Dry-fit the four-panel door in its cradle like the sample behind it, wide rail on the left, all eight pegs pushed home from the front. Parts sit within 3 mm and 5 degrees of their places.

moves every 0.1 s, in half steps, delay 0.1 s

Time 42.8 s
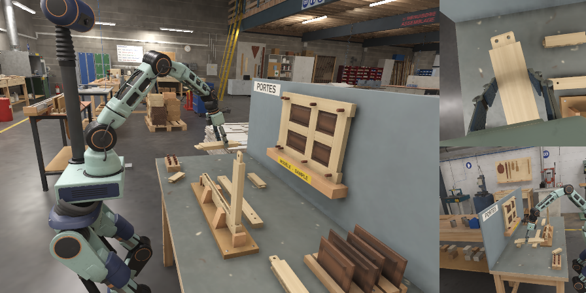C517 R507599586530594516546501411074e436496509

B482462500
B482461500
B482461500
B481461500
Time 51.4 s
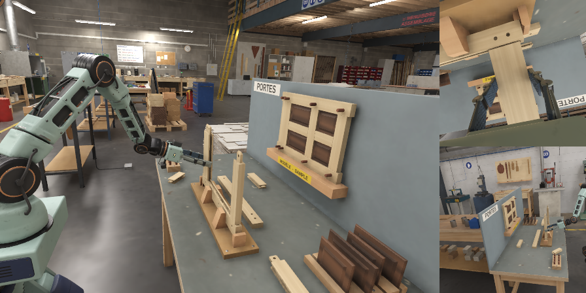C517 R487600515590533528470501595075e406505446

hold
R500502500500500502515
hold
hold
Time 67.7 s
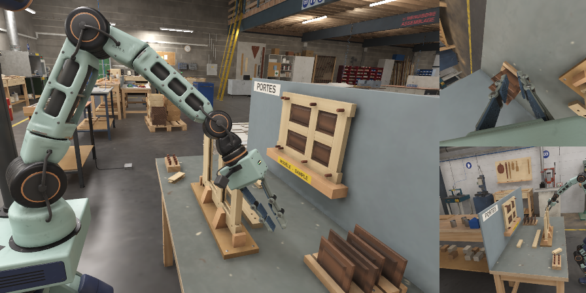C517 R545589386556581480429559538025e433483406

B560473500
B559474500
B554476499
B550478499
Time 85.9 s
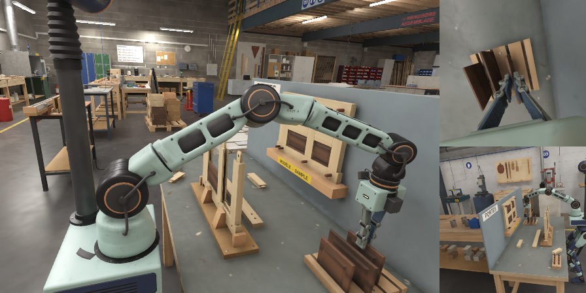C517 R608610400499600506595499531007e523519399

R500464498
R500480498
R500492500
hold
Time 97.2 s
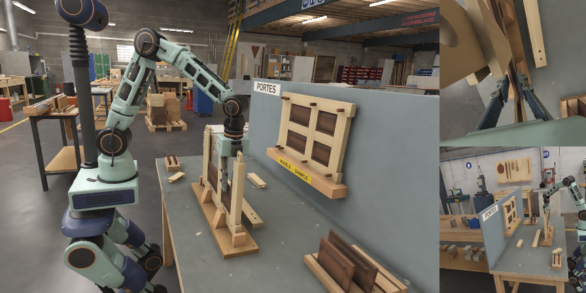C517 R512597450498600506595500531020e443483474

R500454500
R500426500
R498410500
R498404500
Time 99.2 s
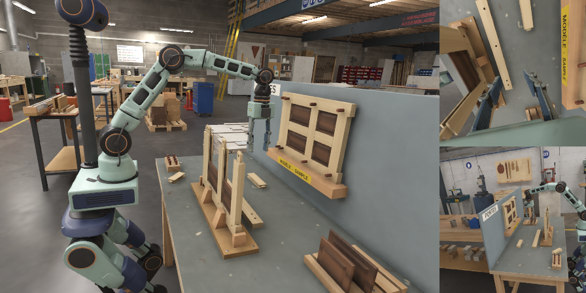C517 R545578504501600495594500533056e457495496

R523560600
R522560600
R521560598502500500500
R521564598504500500500
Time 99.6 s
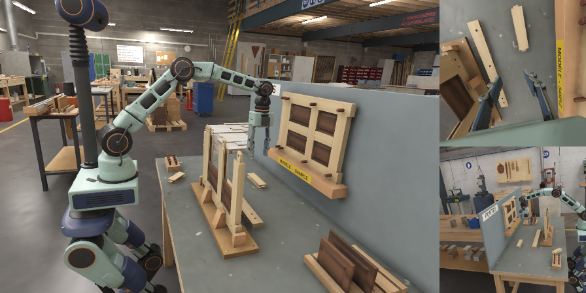C517 R549592526501600496594501533056e465506507

R521566596504502500500
R520570590504502500500
R520576586506502499500
R518578568
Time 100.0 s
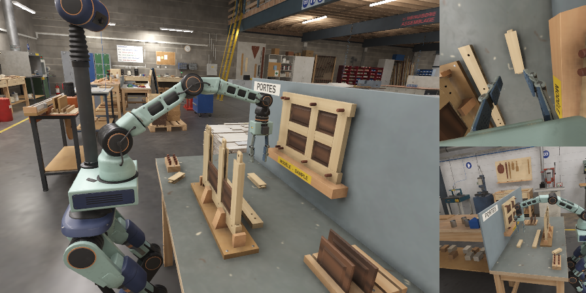C517 R553607546500600498595500531056e472522515

R513570541504500500500
R506546517
R503520506
hold
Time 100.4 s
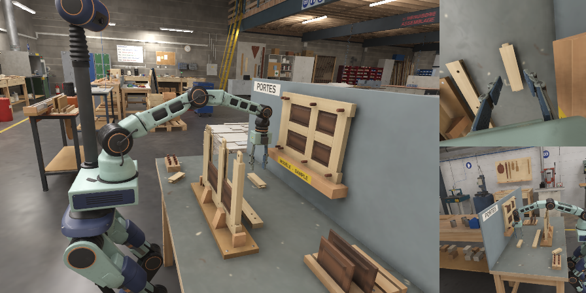C517 R555618552500600500595500531056e475530518

hold
hold
R500518498
R500540496
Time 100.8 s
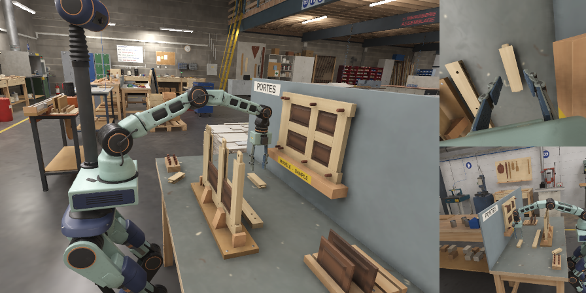C517 R555619552500600500595500531056e475530518

R500552496500502502500
R500550498
R500542500
R498534500
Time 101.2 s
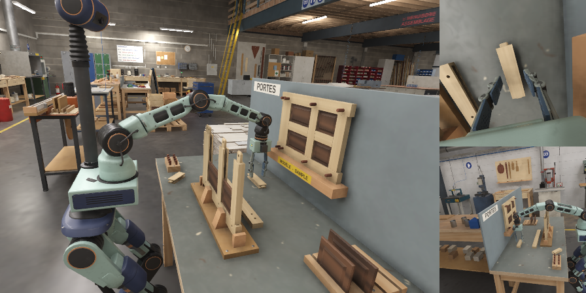C517 R554630552499600500595501531056e477534519

R500518500
R500506498
hold
R500500500500500500460
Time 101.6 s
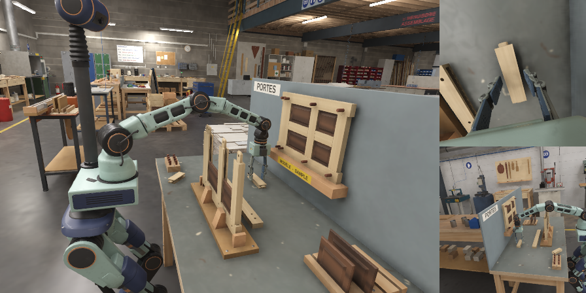C517 R554632551499600500595500531056e477535519

R500500500500500500460
R500500500500500500460
R500500500500500500460
R500500500500500500490
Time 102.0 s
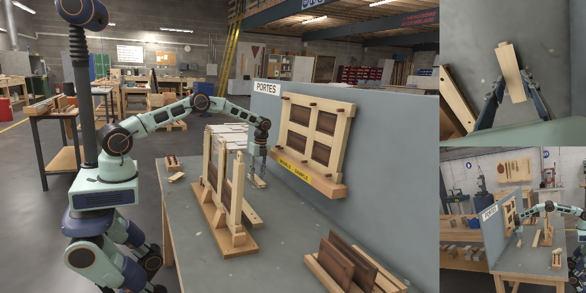C517 R554632551499600500595501531039e477535519

R500500500500500500490
R500496500500500500490
R500484500
R500470500
R500464500
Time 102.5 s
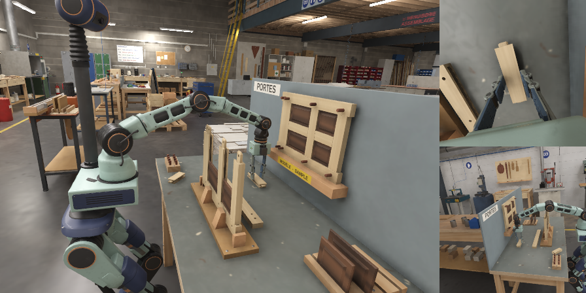C517 R554629551499600500595501531039e477533519

R500468500
R500482500
R500492500
hold
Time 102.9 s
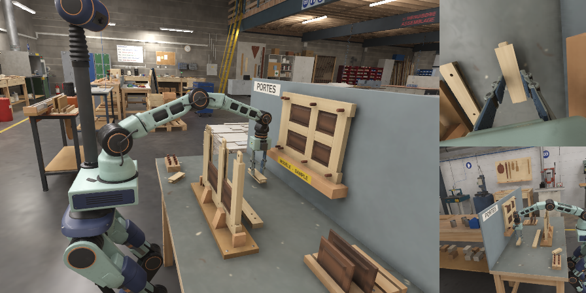C517 R554625551499600500595501531039e476532518

hold
R500472498503500492500
R500442496508502481500
R497412492514502468500
R495402491519504458500
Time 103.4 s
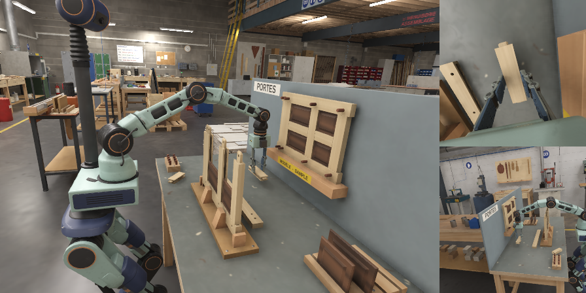C517 R555616551509599505595490530039e468515516

R495390489522504449500
R496388486524502447500
R501386490524502443500
R501386492524502443500
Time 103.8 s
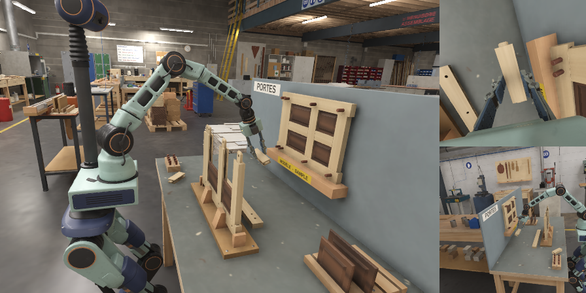C517 R554592548546586522584450522039e445490504

R502382500523500441500
R506378499521500441500
R507378505517500442500
R505376511516502442500
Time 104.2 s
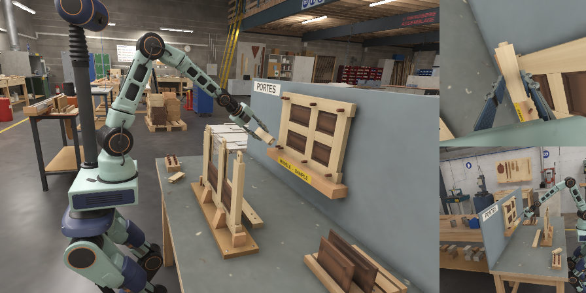C517 R555566548578553534553416510039e432481490

R502378516512502444500
R498380518508504445500
R491404513505508453500
R485434510502510464500
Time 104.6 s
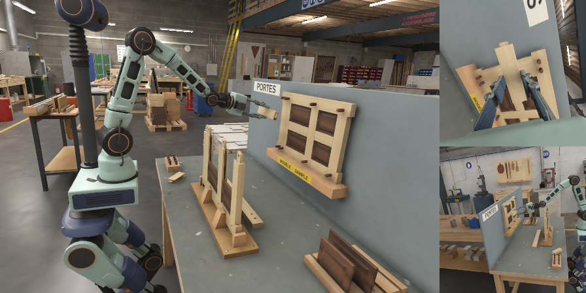C517 R554540551593515535515401502039e427479489

R489462505499508478500
hold
hold
hold
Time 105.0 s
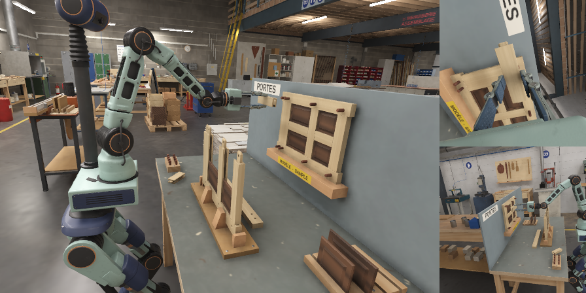C517 R552534552595502531502400501039e427479490

hold
B496498500
B489493500
B479487500
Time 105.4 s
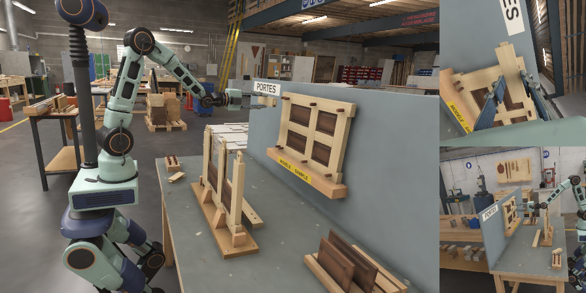C517 R552534551595503531502400501039e426479488

B469481500
B461476500
B455472500
B450469501
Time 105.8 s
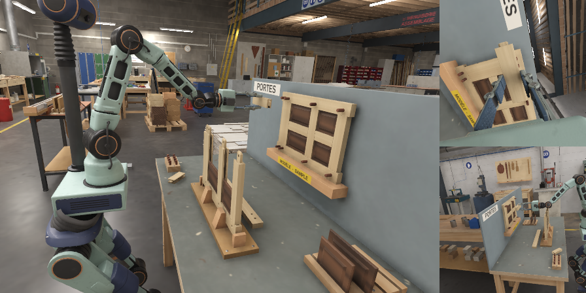C517 R541534539595502531502400501039e413479474

B446467501
B444465500
B444465500
B446466500
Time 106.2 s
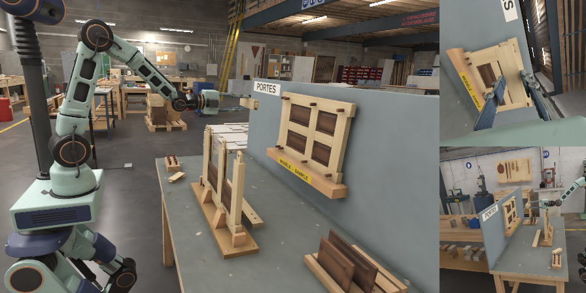C517 R522534518595502531502400501039e395479453

R500500500 B448468501
B453471500
B459475500
B467480500
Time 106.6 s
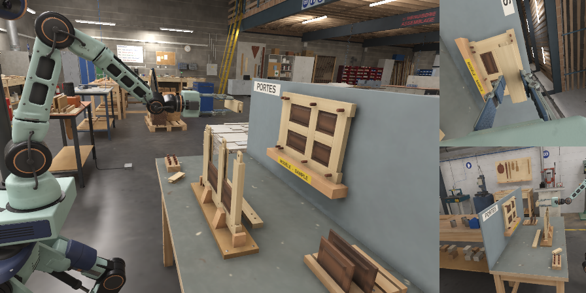C517 R505534498595502531502400501039e379479434

B476485501
B485491500
hold
hold
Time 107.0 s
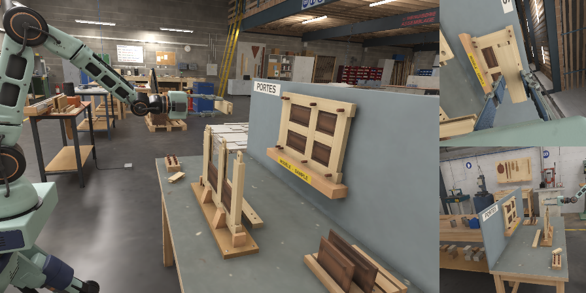C517 R498534490595502531502400501039e373479428

hold
hold
hold
hold
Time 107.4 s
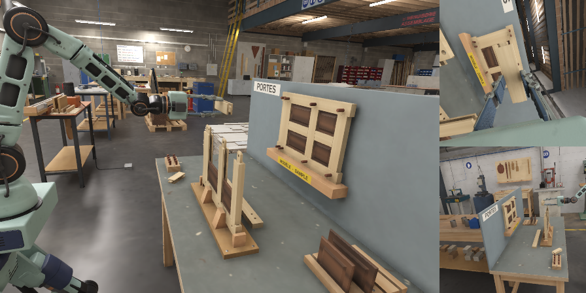C517 R498534490595502531502400501039e373479428

R487518495500502498500
R475540489500502496500
R475564489
R483578492502500498500
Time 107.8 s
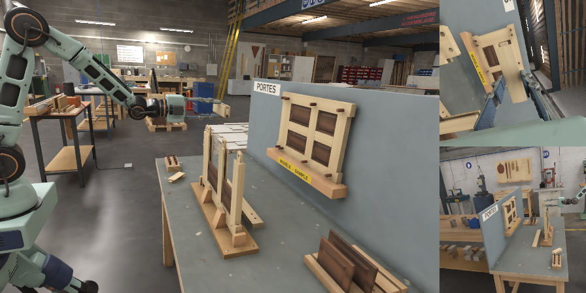C517 R495540489595501530500400501039e375480430

R491570495
R498548498
R500524498
hold
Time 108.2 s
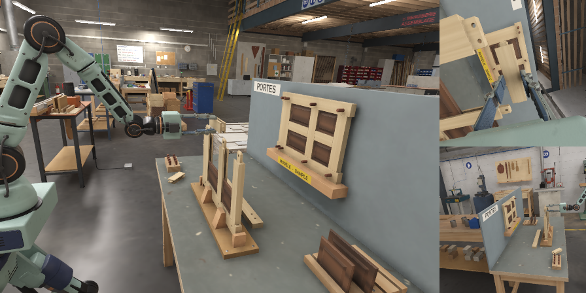C517 R493552488595500530500400501039e381483435

hold
hold
hold
hold
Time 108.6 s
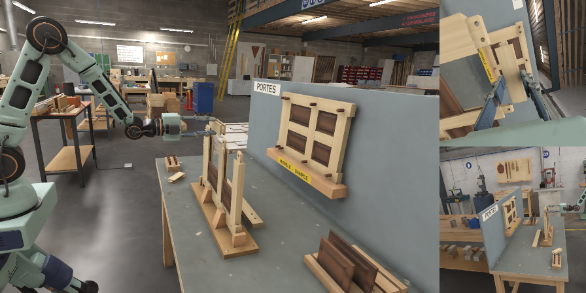C517 R493553487595500530500400501039e381483435

R500500502
hold
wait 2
R498516498496500500500
R498532496494500499500
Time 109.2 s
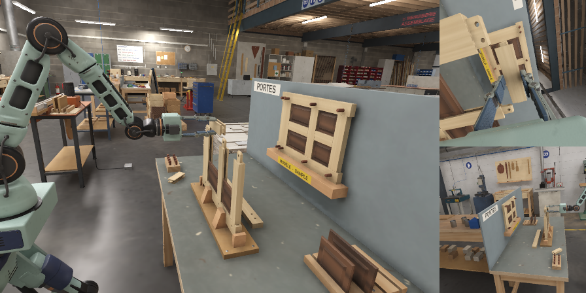C517 R493554487595501530500400502039e382484435

R500534496494500497500
R500530498494500499500
R500524498
R500520500
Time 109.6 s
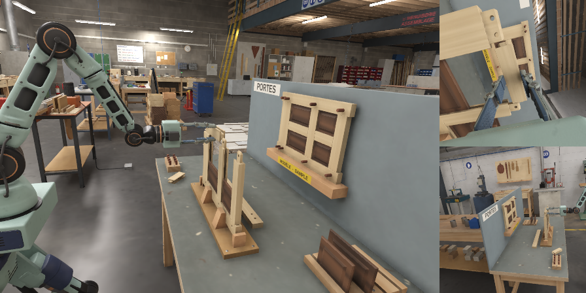C517 R493561487595501531499400506039e386486438

R500512504
R497506506
R496506504502500502500
R498510502504500502500
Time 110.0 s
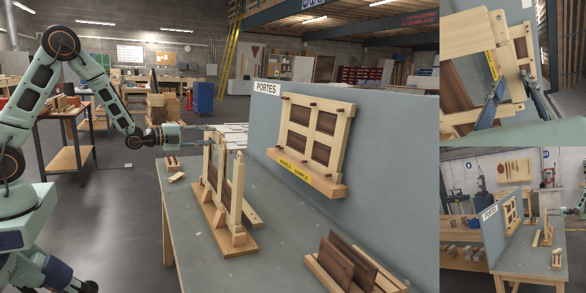C517 R492563488595501530499400505039e387487440

R500512500506500501500
R502512500
R500508500502500500500
hold
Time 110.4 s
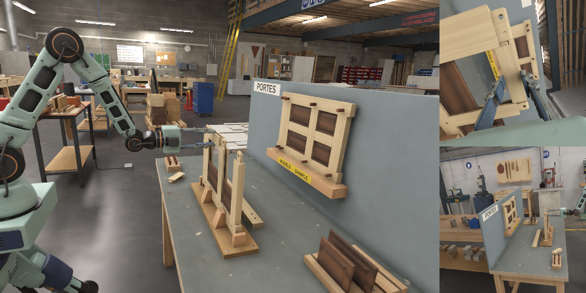C517 R492565488595500530500400502039e389489441

hold
R500498500
R500502500
R500514498502500502500
R500532498
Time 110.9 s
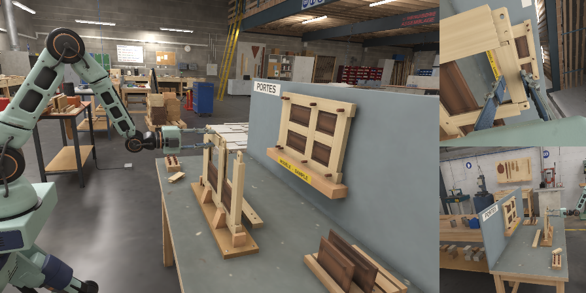C517 R492567488595501530501400501039e390489441

R500552500502500500500
R500568500
R500574500
R500574500
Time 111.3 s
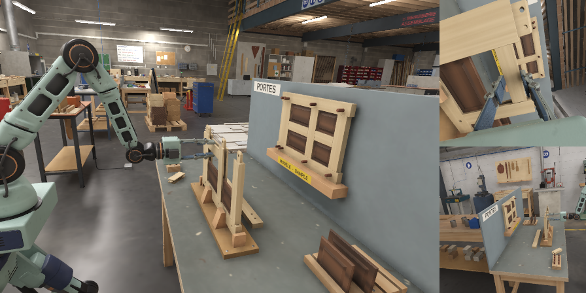C517 R492580487595501530500400501039e398497448

R500566500e534548536
R500556500
R498540500
R498528500
